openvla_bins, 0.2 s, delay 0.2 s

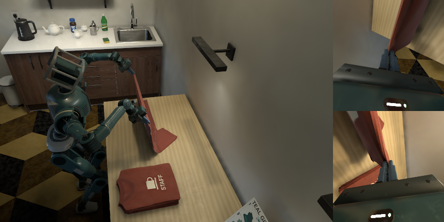R -119 73 1516, 59 52 61, 77 -59 -24, 4. L -278 -314 1987, 59 53 61, -77 59 24, 4. Base. Camera 1318, 5 -78 -62

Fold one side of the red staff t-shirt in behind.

116 140 133 126 124 133 3 116 140 133 126 124 133 1 128 128 128
